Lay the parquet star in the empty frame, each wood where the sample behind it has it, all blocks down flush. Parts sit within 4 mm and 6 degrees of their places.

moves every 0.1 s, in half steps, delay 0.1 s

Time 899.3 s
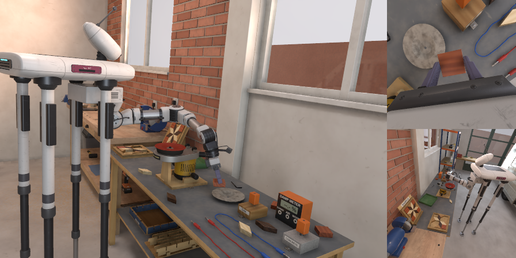C511 R543628599536593500501499400056e479562675

R478438619500492502500
R474438619500492500500
R472436619502492500500
R470438617502492502500
R466440615500492502500
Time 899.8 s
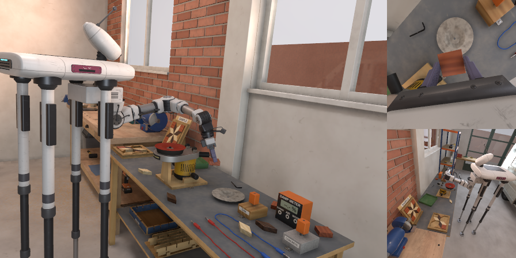C511 R537612630535593503508500400056e464552700

R464442614500492500500
R460446616500492500500
R456452618500492500500
R452464620500490502500
R448476620500490502500e405504554
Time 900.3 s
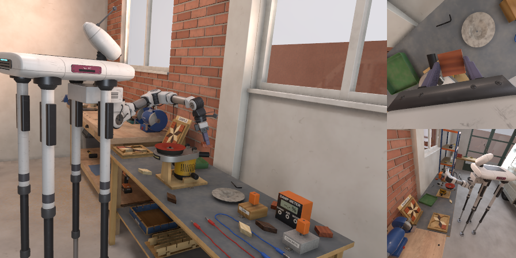C511 R527597661535593505515500401056e441545718

R446488620500490500500
R442496619500490500500
R438502617500490500500
R434510617502490500500
R433518613502490500500
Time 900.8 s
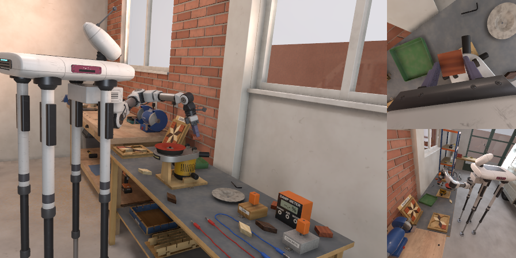C511 R511596693534594508524499403056e414548731

R433526611500490502500
R431534607500490502500
R427540605500490500500
R425544603500490500500
R423546598500490500500
